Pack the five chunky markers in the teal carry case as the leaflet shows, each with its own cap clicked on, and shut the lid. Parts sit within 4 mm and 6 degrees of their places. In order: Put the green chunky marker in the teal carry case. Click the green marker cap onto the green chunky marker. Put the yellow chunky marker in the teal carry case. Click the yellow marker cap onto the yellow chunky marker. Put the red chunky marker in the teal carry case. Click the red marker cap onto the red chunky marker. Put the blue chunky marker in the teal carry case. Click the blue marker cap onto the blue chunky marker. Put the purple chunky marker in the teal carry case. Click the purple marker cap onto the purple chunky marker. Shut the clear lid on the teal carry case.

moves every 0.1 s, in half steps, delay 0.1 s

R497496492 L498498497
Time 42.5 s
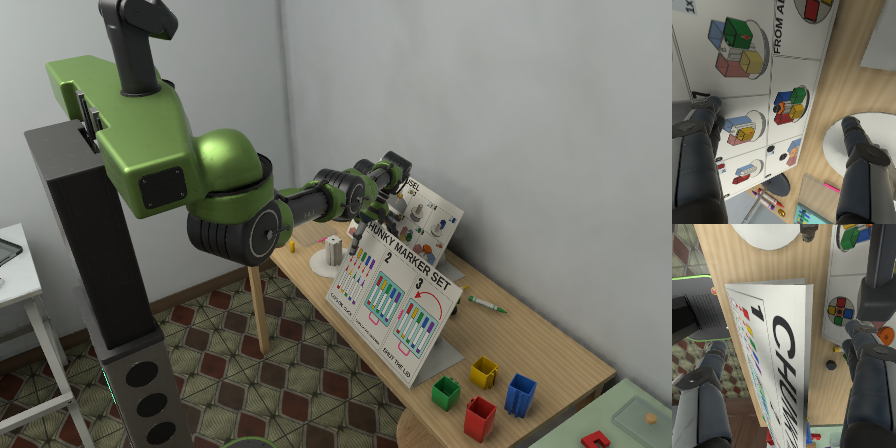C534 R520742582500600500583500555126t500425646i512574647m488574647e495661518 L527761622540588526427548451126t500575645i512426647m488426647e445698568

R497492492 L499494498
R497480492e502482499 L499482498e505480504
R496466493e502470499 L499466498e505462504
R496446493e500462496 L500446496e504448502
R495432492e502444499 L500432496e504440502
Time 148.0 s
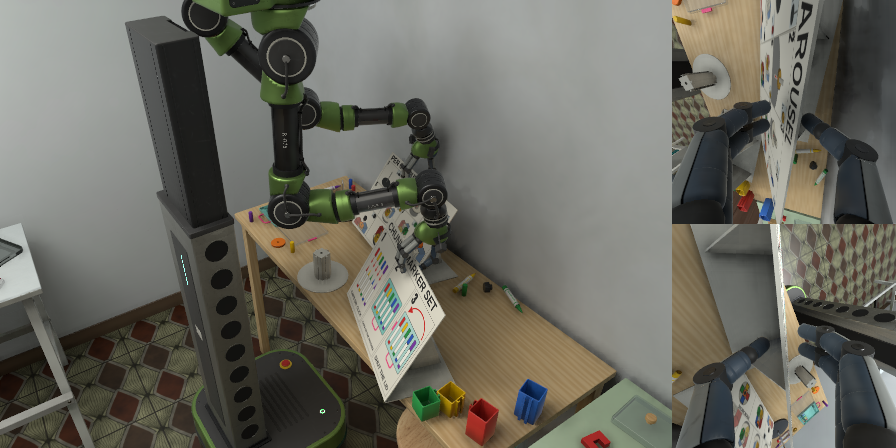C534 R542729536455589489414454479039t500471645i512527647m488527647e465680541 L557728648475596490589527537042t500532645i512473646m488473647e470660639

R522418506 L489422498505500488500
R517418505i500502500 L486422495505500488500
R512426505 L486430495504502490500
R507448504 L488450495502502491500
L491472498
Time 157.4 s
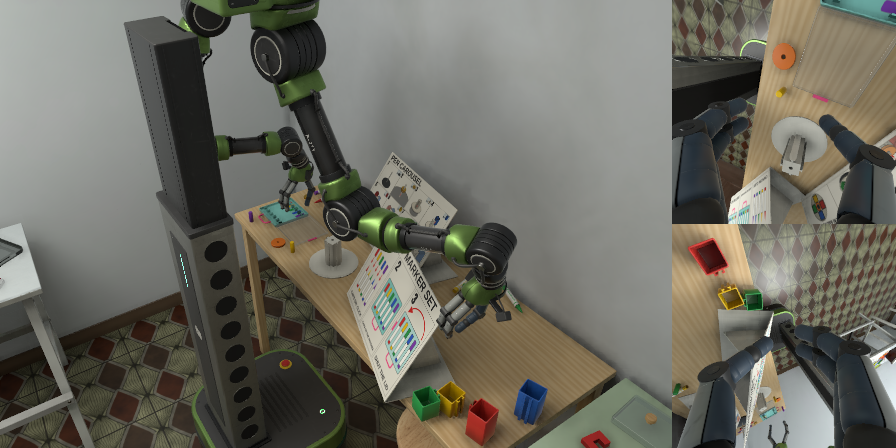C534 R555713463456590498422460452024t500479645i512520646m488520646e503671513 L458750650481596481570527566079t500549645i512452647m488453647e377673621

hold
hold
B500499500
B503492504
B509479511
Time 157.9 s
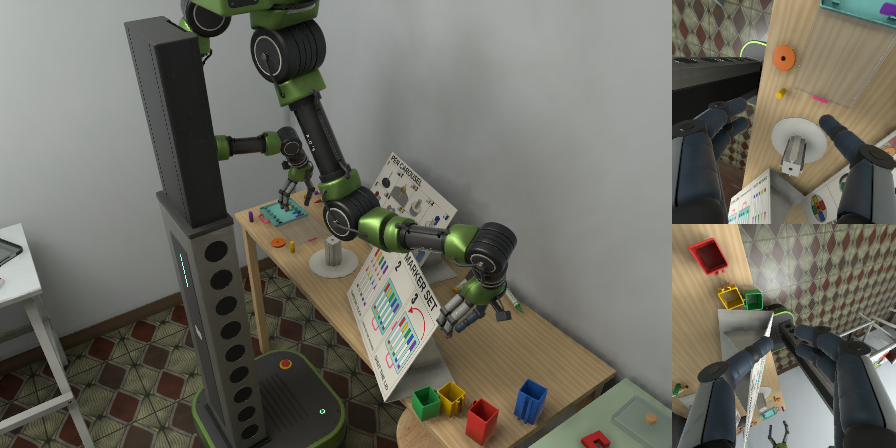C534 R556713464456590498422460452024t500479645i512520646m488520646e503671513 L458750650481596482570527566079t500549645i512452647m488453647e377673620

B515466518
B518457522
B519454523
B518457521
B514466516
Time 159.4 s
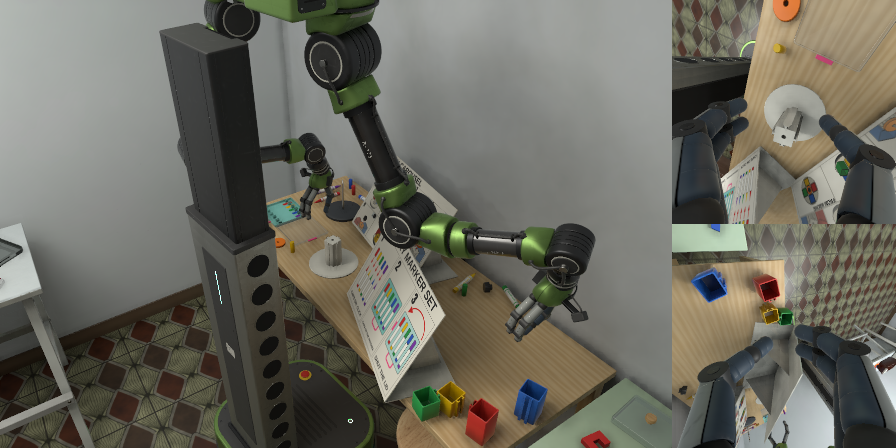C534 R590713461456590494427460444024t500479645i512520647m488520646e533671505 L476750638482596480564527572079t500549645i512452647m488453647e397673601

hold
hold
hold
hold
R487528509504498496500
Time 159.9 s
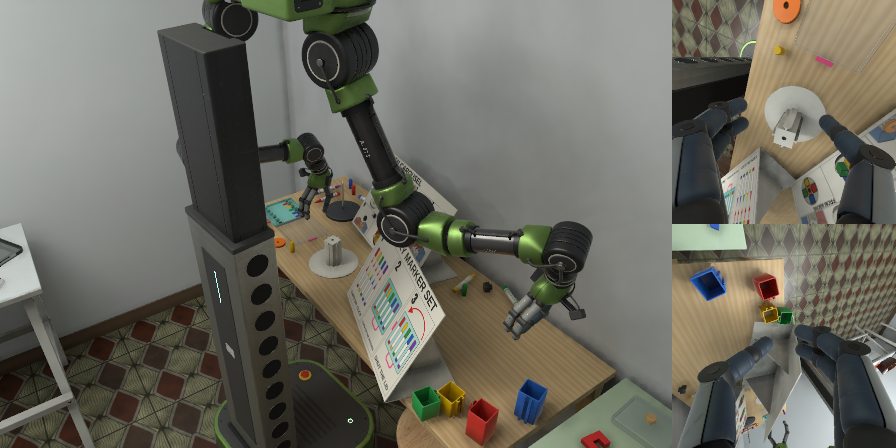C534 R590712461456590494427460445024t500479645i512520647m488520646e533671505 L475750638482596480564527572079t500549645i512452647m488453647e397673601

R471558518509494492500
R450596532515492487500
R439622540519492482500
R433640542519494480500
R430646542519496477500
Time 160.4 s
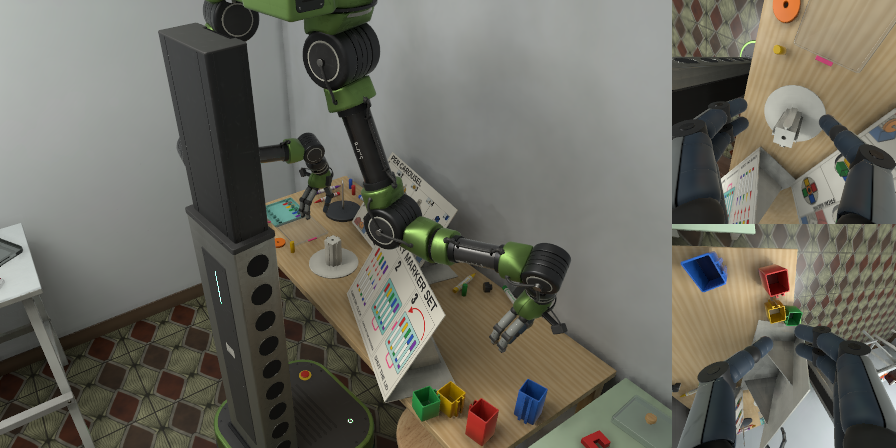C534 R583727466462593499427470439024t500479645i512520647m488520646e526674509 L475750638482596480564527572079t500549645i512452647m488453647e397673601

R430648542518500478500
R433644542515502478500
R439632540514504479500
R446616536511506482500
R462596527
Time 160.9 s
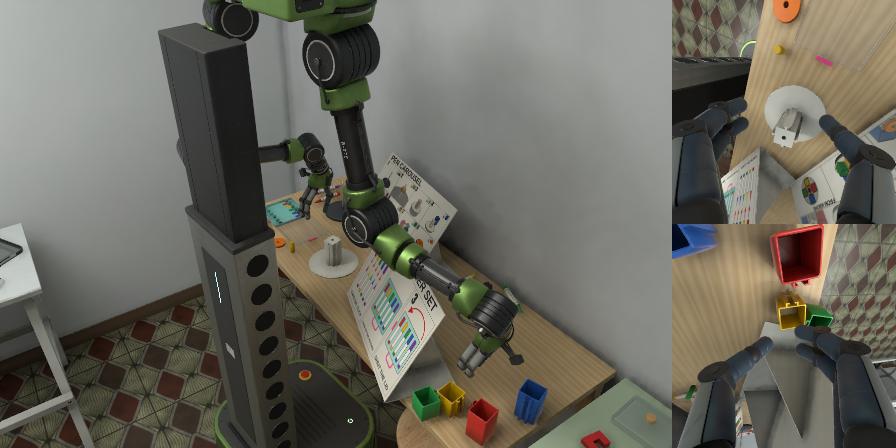C534 R571756474476596510424488437024t500479646i512520647m488520646e513678516 L475750638482596480564527572079t500549645i512452647m488453647e397673601

R477578516
R490552507
hold
R499510501499500499500
hold
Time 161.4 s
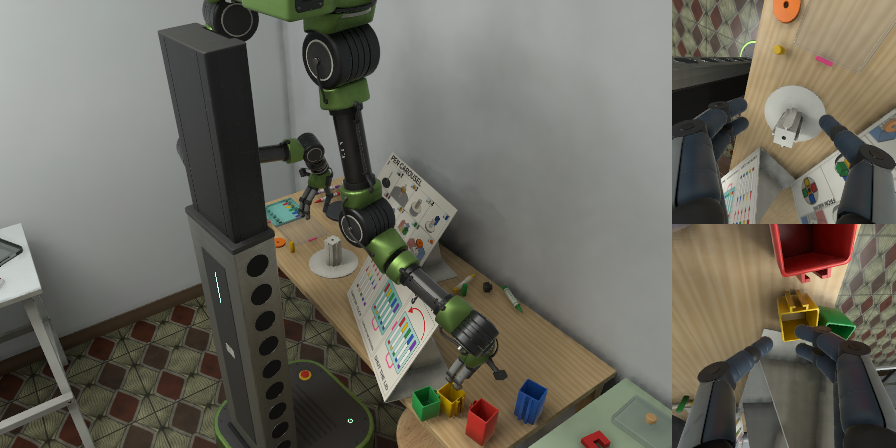C534 R568768476480597513422492438024t500479646i512520647m488520646e511679517 L475750638482596480564527572079t500549645i512452647m488453647e397673601

hold
hold
R494504503500500497500
R493512507499500496500
R490524509499500493500
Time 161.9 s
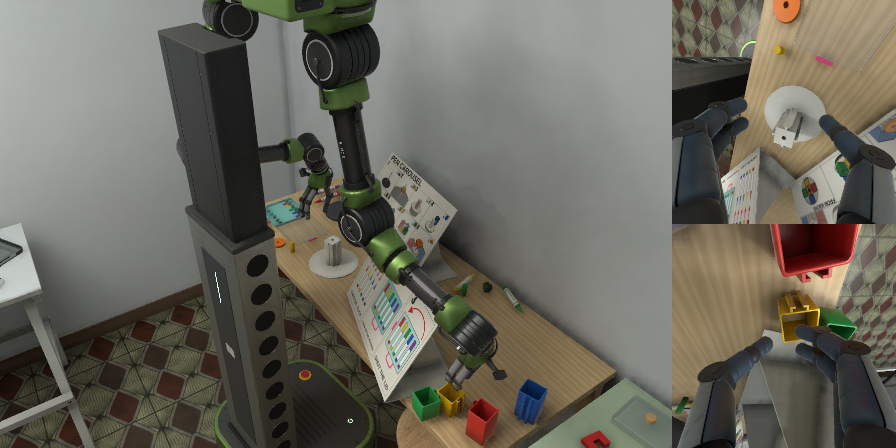C534 R567768477481597512422492438024t500479645i512520647m488520646e511679517 L475750638482596480564527572079t500549645i512452647m488453647e397673601

R490534509
R493540507
R496542504
R499536501
R497528500
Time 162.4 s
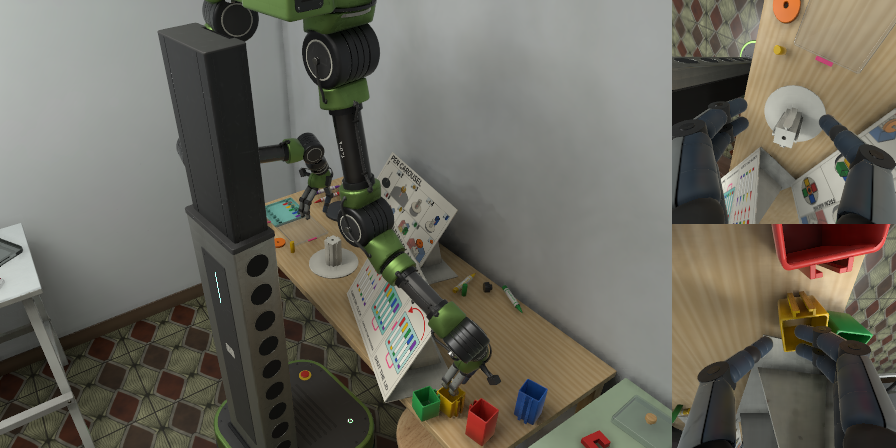C534 R566775478483598512422494438024t500479646i512520647m488520646e511679517 L475750638483596480564527572079t500549645i512452647m488453647e397673601

hold
hold
hold
hold
Rt500504500i500496500m500497500
Rt500505500i500495500m500496500
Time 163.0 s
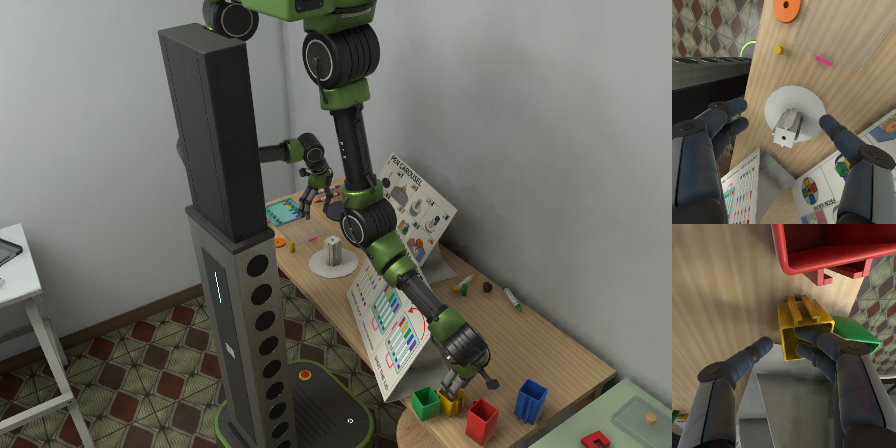C534 R566778478483598512422494438024t500479646i512520647m488520646e512678515 L475750638482596480564527572079t500549645i512452647m488453647e397673601

Rt500505500i500495500m500496500
Rt500505500i500495500m500496500
Rt500505500i500495500m500496500
Rt500505500i500495500m500496500
Rt500505500i500495500m500496500
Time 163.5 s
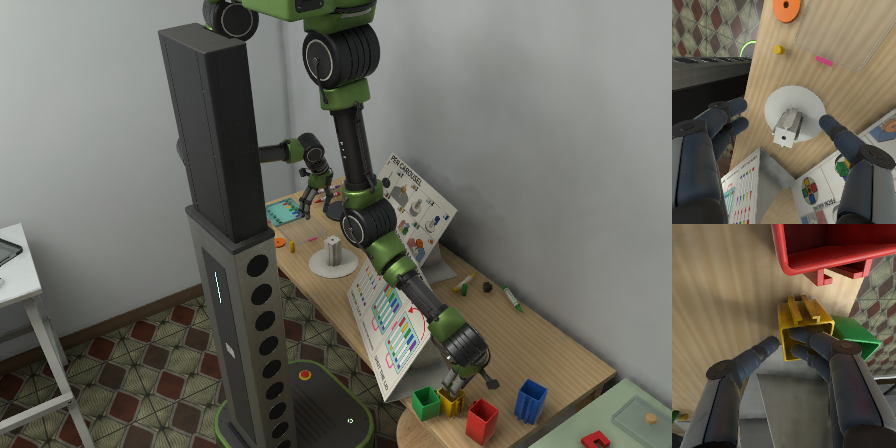C534 R566778478483598512422494438009t500487646i512512647m488514646e512678515 L475750638482596480564527572079t500549645i512452647m488453647e397673601

Rt500505500i500495500m500496500
Rt500505500i500495500m500496500
Rt500501500i500495500m500496500
Ri500500499m500495500
Rt500504498i500497498m500499499
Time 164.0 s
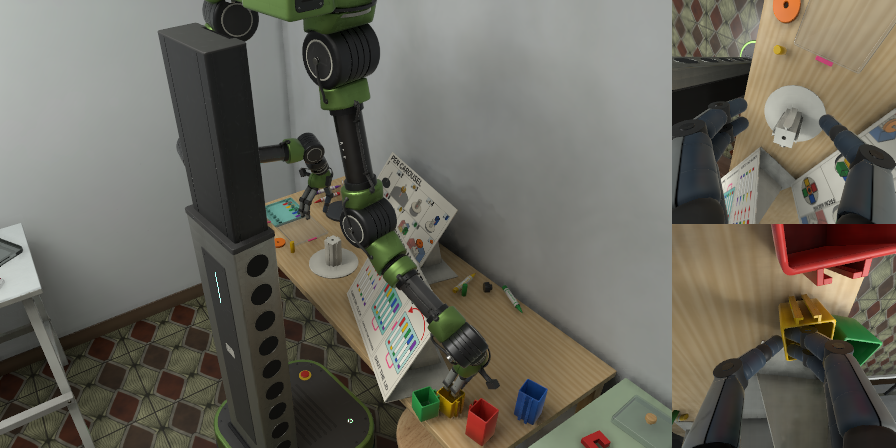C534 R566778478483598512422494438001t500491646i512508648m488509647e512678515 L475750638482596480564527572079t500549645i512452647m488453647e397673601

Rt500509496i500495497m500497498
Rt500512495i500492497m500495497
Ri500491497m500494497
hold
hold
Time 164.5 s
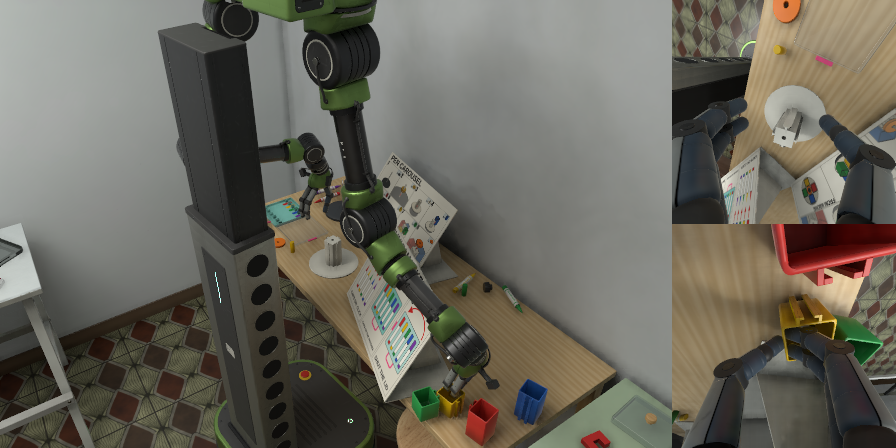C534 R566778478483598512422494438000t500493645i512508647m488509646e512678515 L475750638482596480564527572079t500549645i512452647m488453647e397673601

R506490503
R514484506m500493498
R533482513
R553488519
R572492529
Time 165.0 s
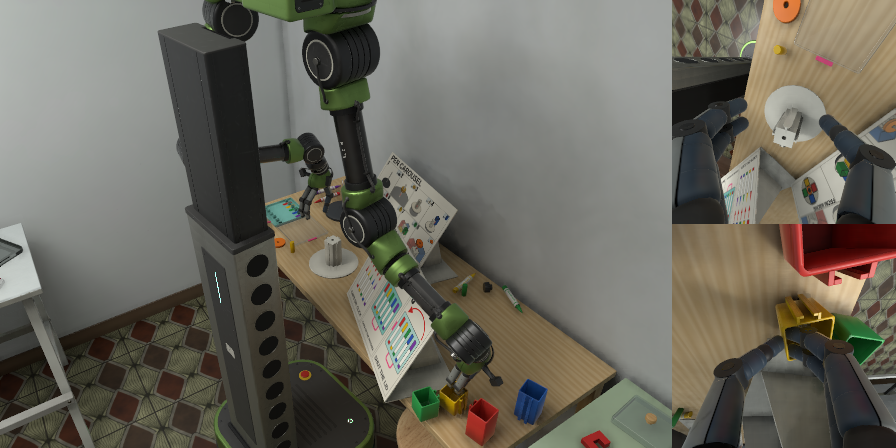C534 R569776479483598512422494438000t500493645i512508647m488509647e512678516 L475750638482596480564527572079t500549645i512452647m488453647e397673601

R580496538
R579496545
R573496547
R560498548
R552498545
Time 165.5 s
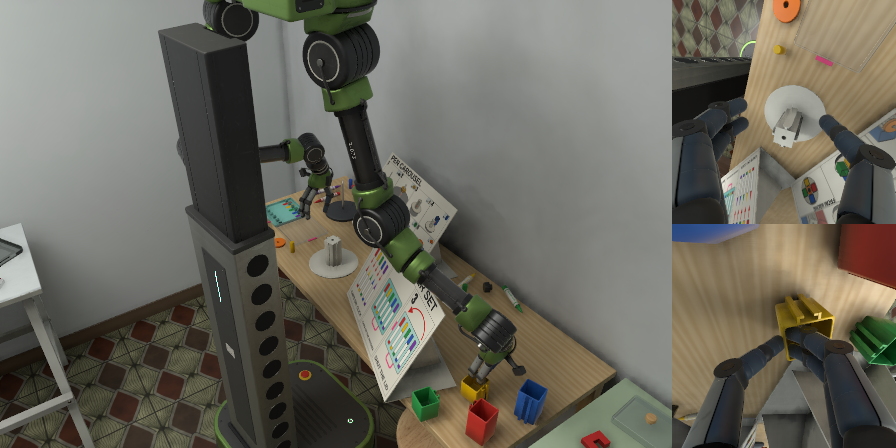C534 R584776486483598512422494438000t500493645i512508647m488509647e520677514 L475750638482596480564527572079t500549645i512452647m488453647e397673601

R539500540
R532502533
R520508522
R511512515
R503510506t500509496m500492496
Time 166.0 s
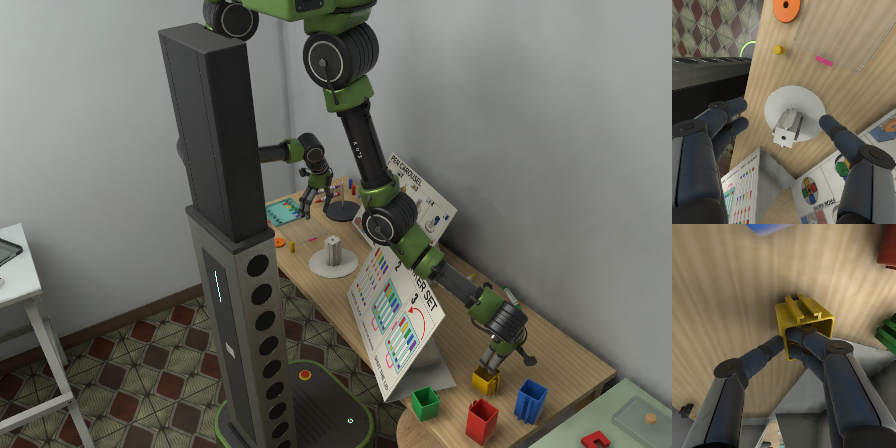C534 R591777493483598512422494438000t500493645i512508647m488509647e524676514 L475750638482596480564527572079t500549645i512452647m488453647e397673601

R500506503
hold
hold
hold
R497496500t500507497i500493497m500494498
Rt500502499i500498499m500498499
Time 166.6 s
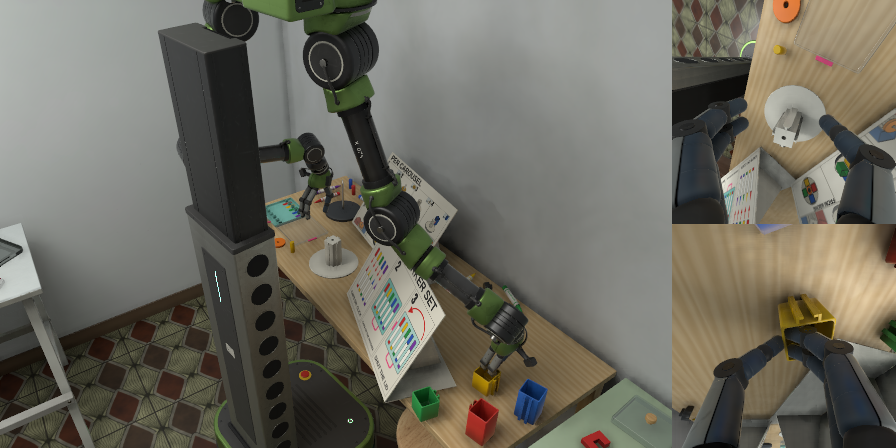C534 R592778494483598512422494438000t500493645i512507647m488509646e526675514 L475750638482596480564527572079t500549645i512452647m488453647e397673601

R497494500t500499500i500501500m500501500
R499492501t500498500i500502500m500502500
R500474500t500497500i500503500m500503500
R492454497t500496500i500504500m500504500
R457448480497506500500t500489500i500511500m500510500
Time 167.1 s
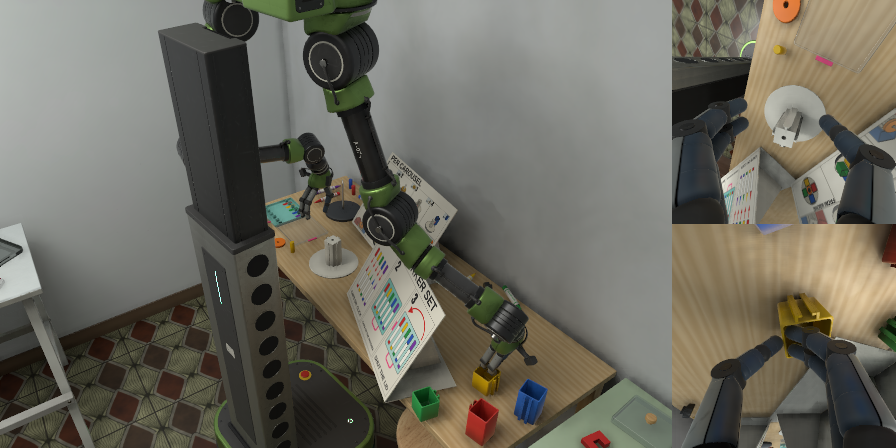C534 R592776493483598512422494438004t500490646i512510647m488512646e525675514 L475750638482596480564527572079t500549645i512452647m488453647e397673601

R415454461496514501500m500507500
R378468443494522503500m500505500
R359480434493524504500
R352490429493526504500i500501499
R353494428493524504500
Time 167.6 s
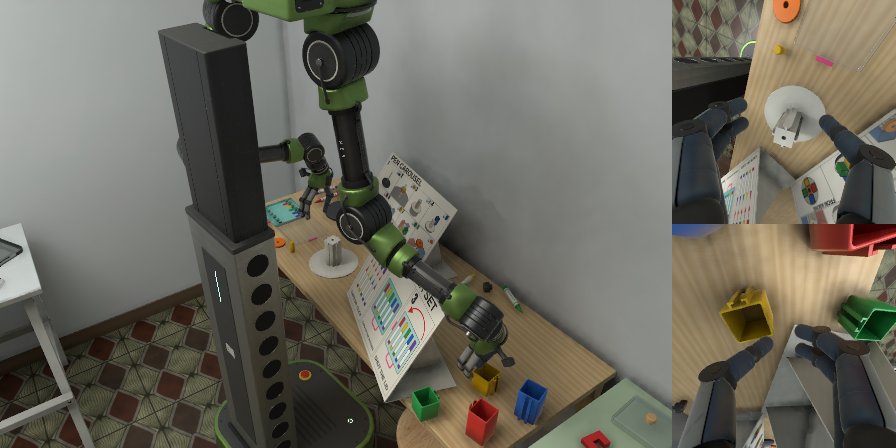C534 R574769485484598511416492447023t500479646i512520647m488520646e510679521 L475750638482596480564527572079t500549645i512452647m488453647e397673601

R364498434493522504500
R380498442493520504500
R402498454494516505500
R424498464496512504500
R449498476497508503500
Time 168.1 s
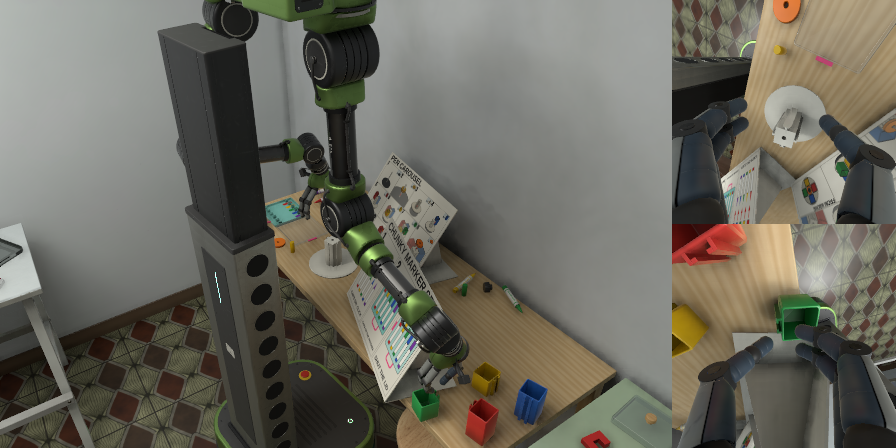C534 R550768473484598509409489459023t500479646i512520646m488520646e500680528 L475750638483596480564527572079t500549645i512452647m488453647e397673601

R472500487
hold
hold
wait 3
R501500501501502499500t500495500i500504500m500504500
R506500503501504499500t500487500i500512500m500513500
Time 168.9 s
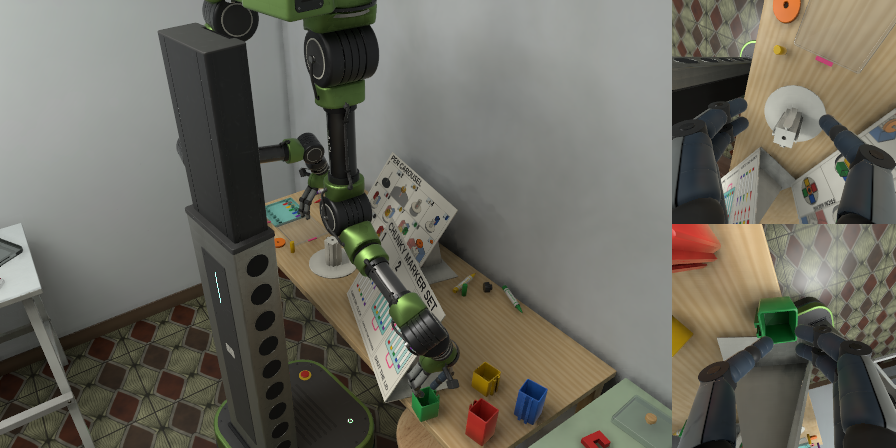C534 R545768471483598509408487462023t500479646i512520646m488520646e499680529 L475750638482596480564527572079t500549645i512452647m488453647e397673601

R507502505502506496500t500480500i500520500m500520500
R507502505502506496500t500476500i500525500m500525500
R504508504i500518500
R503514503501504499500
R501526501
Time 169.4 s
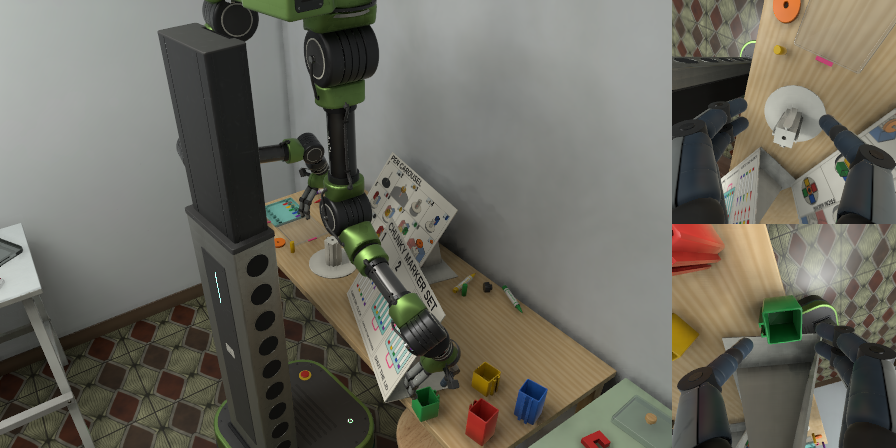C534 R547769471485598510407490464074t500454646i512545647m488545647e499680529 L475750638482596480564527572079t500549645i512452647m488453647e397673601

R500536500
R500544500
R501546499
R500542500
R500534500
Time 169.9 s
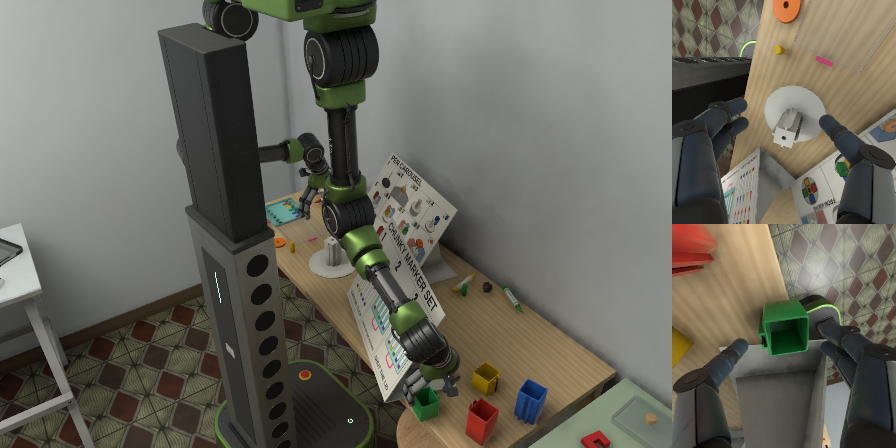C534 R547776471485598511407490465081t500450646i512548646m488549647e501680526 L475750638483596480564527572079t500549645i512452647m488453647e397673601

hold
R497510500
hold
hold
R499500501
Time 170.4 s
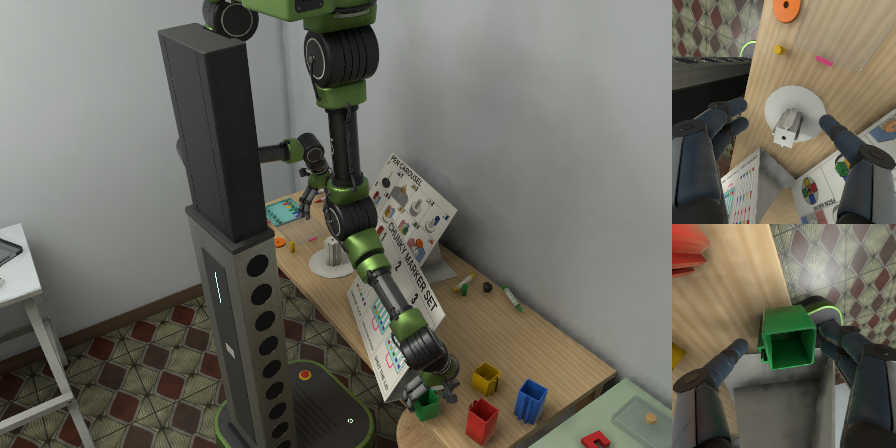C534 R547780471485598511407490465081t500450646i512548646m488549647e502680524 L475750638482596480564527572079t500549645i512452647m488453647e397673601

hold
hold
hold
R500500500
hold
R501500501
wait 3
Rt500503500i500496500m500496500
Rt500504500i500495500m500495500
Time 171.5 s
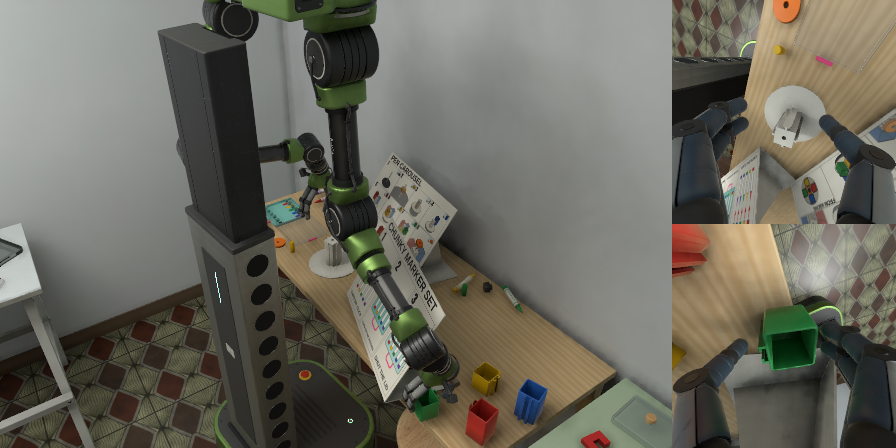C534 R547780472485598511407490465081t500451646i512548646m488549647e502680524 L475750638482596480564527572079t500549645i512452647m488453647e397673601

Rt500504500i500495500m500495500
Rt500504500i500495500m500495500
Rt500505500i500495500m500495500
Ri500495500m500495500
Rt500505500i500495500m500495500
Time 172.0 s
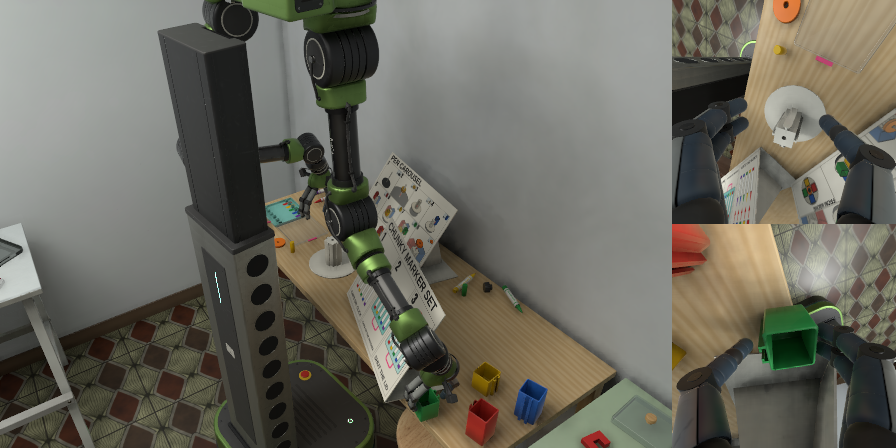C534 R547780472485598511407490465067t500457646i512541646m488541647e502680524 L475750638482596480564527572079t500549645i512452647m488453647e397673601

Rt500505500i500495500m500495500
Rt500505500i500495500m500495500
Rt500505500i500495500m500495500
Rt500505500i500495500m500495500
Rt500501500i500495500m500495500
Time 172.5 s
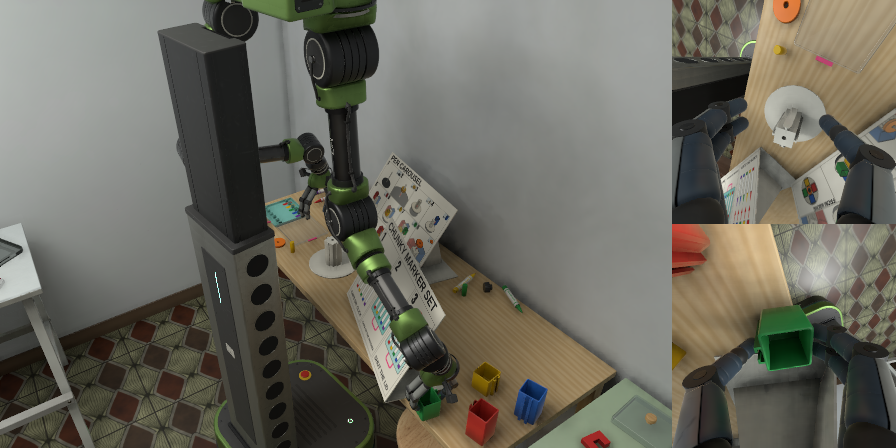C534 R547780472485598511407490465053t500464646i512534647m488534647e502680524 L475750638482596480564527572079t500549645i512452647m488453647e397673601

Rt500503499i500498500m500498500
Rt500507498i500496499m500496499
Rt500512498i500494499m500494499
Ri500493499m500493499
Ri500492498m500491498
hold
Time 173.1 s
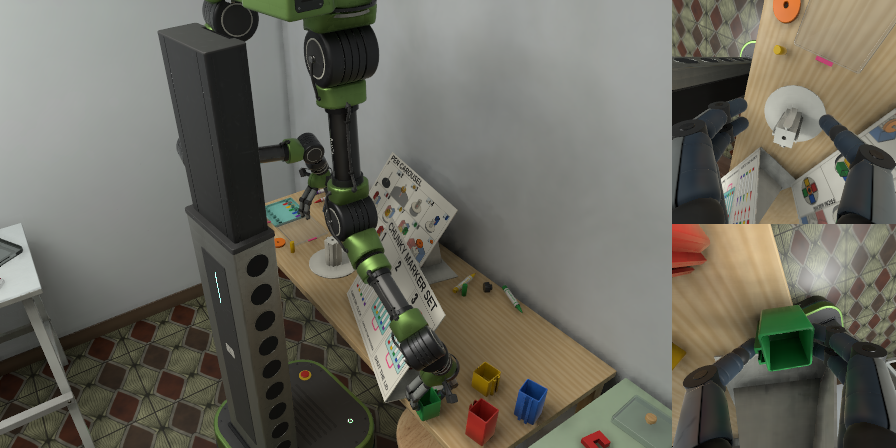C534 R547780472485598511407490465051t500466645i512533647m488534647e502680524 L475750638482596480564527572079t500549645i512452647m488453647e397673601

hold
R504492499500496500500
R511484501500492500500
R531484501500484500500
R548488505500476500500
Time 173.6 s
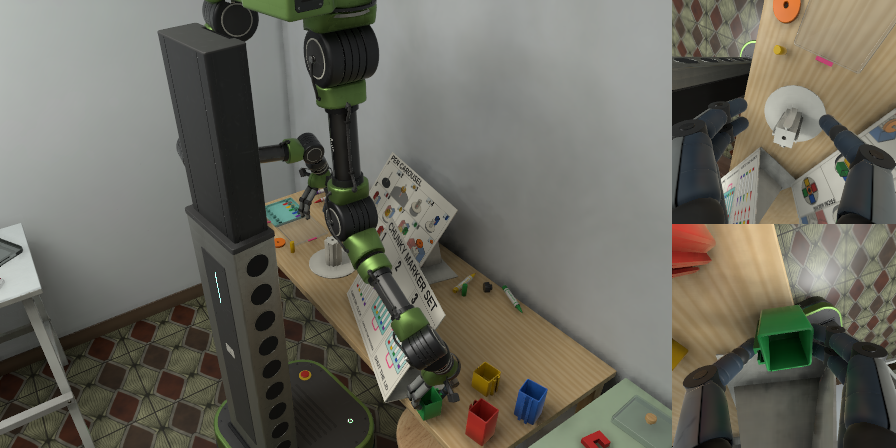C534 R548779472485598510408490463051t500465645i512533646m488533646e502680524 L475750638482596480564527572079t500549645i512452647m488453647e397673601

R558492507500470500500
R559496511500470500500
R550498514501472499500
R540500515501476499500
R526506511
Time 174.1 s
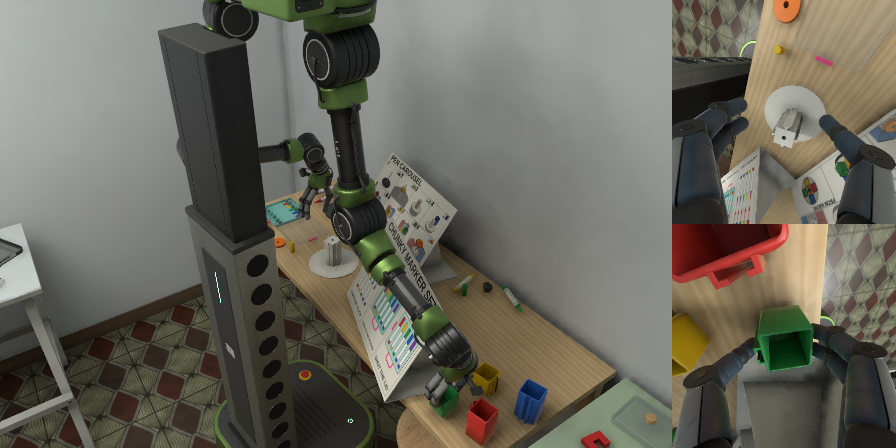C534 R559778473483598507416490447051t500465645i512533646m488533646e507680520 L475750638482596480564527572079t500549645i512452647m488453647e397673601

R514510506
R506510503
R501506501499498499500
R500502500
hold
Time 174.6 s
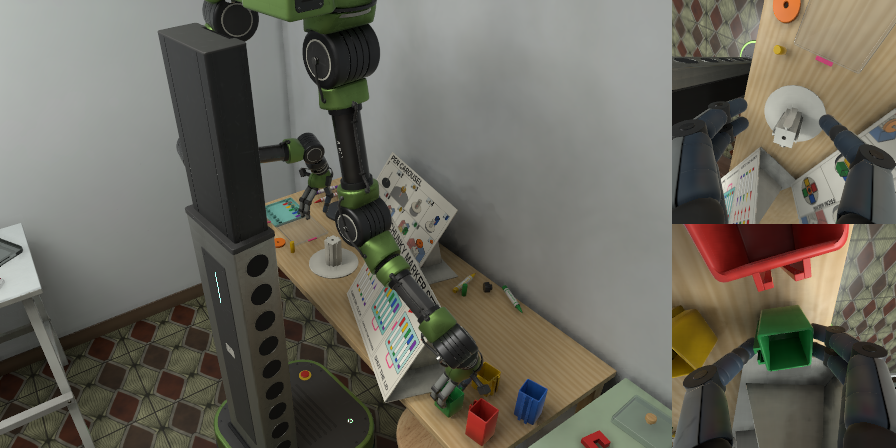C534 R561780474483598507419490442051t500465645i512533646m488533646e509679517 L475750638482596480564527572079t500549645i512452647m488453647e397673601

R499498501500500500500
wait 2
Rt500508498i500494499m500494499
R499496499t500503500i500498500m500498500
Rt500499500i500501500m500501500
R497492500t500498500i500502500m500502500
R499466501t500497500i500503500m500503500
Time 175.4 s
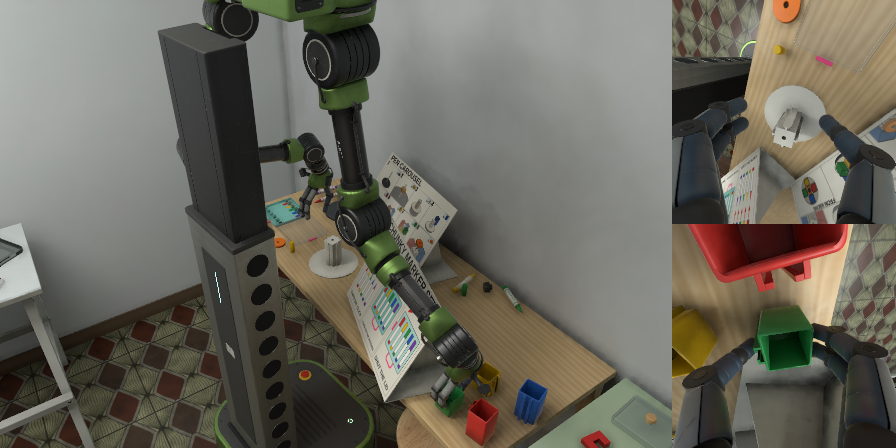C534 R561780474483598506419490442053t500464645i512534646m488535647e509679518 L475750638482596480564527572079t500549645i512452647m488453647e397673601

R505438509499496499500t500496500i500504500m500504500
R531416537493486495500t500491500i500509500m500509500
R560410569488472492500i500509500
R586418603484462488500t500495500m500506500
R600430625482454484500
